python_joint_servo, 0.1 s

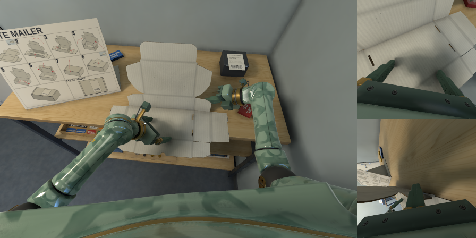R joints 20 5 8 84 81 -96 37, 522 -168 862, 38 70 -60, -11 -61 -78, 0. L joints 15 22 -40 109 49 -75 12, 415 50 838, 38 -48 -79, -79 -61 -1, 110. Torso joints 384. Base. Camera 116 -6 1405, 51 -4 -86, -8 -100 0
right.servo_j([0.341, 0.079, 0.137, 1.466, 1.408, -1.667, 0.652])
right.gripper.move(0.000)
left.servo_j([0.257, 0.391, -0.706, 1.895, 0.860, -1.302, 0.214])
left.gripper.move(0.110)
torso.move(0.384)
base.move(0.000, 0.000, 0.000)

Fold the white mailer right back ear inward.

right.servo_j([0.344, 0.074, 0.139, 1.456, 1.390, -1.647, 0.634])
left.servo_j([0.259, 0.385, -0.711, 1.871, 0.856, -1.298, 0.208])
